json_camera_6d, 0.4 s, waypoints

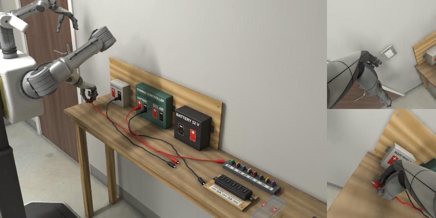R -442 -54 2169, -1 86 51, 83 -28 49, 10, tips 16 37 134, 26 63 135, 7 64 135, -11 45 61. L -586 -486 2223, -1 89 45, -73 30 -62, 104, tips 9 10 133, 25 -112 135, 6 -113 135, -11 -113 131. Base. Camera 1859, 1 -89 -45
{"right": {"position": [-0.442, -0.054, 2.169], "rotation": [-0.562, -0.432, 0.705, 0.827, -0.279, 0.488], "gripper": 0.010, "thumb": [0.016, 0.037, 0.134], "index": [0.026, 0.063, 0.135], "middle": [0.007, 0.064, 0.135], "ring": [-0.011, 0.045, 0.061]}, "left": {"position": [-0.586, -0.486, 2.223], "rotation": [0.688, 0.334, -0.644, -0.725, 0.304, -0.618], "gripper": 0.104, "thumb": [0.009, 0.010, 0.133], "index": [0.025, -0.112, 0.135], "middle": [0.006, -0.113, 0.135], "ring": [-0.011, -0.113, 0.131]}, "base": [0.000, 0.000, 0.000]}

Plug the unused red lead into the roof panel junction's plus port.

{"right": {"position": [-0.419, -0.077, 2.161], "rotation": [-0.289, -0.490, 0.823, 0.957, -0.143, 0.251], "gripper": 0.000, "thumb": [0.018, 0.063, 0.124], "index": [0.024, 0.051, 0.131], "middle": [0.006, 0.051, 0.129], "ring": [-0.011, 0.046, 0.061]}, "left": {"position": [-0.586, -0.486, 2.224], "rotation": [0.689, 0.334, -0.644, -0.725, 0.304, -0.618], "gripper": 0.104, "thumb": [0.009, 0.010, 0.133], "index": [0.025, -0.112, 0.135], "middle": [0.006, -0.113, 0.135], "ring": [-0.011, -0.113, 0.131]}, "base": [0.000, 0.000, 0.000]}
